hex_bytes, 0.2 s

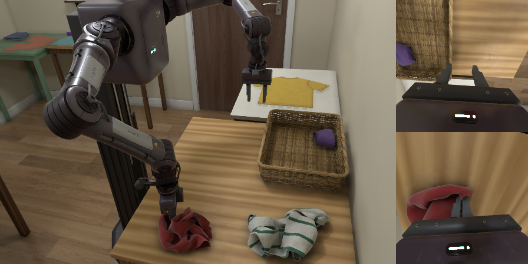R -145 806 738, 0 100 0, 0 0 100, 2. L 191 609 1158, 0 100 0, -95 0 30, 50. Base. Camera 820, -4 54 84, 100 8 0

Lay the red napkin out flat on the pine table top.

8037F471C800800800FFF8057FE7FF8008008008CA800800800
